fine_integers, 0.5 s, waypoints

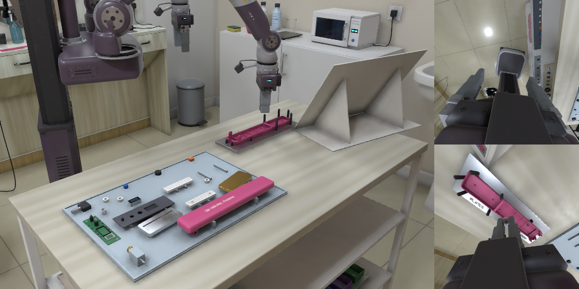R 505 -274 96, -1 0 -100, -27 -96 0, 12. L 333 108 236, 0 0 -100, 0 -100 0, 94. Base. Camera -70 -1414 572, 30 85 -43, 94 -34 0
50472,-27428,9592,-31118,4221,137,1206,33299,10805,23557,-31408,1,18,9400,0,0,0

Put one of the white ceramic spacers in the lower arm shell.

56495,-24852,9261,-31051,-4788,102,0,33333,10805,23540,-31414,1,15,9400,1,-1,2
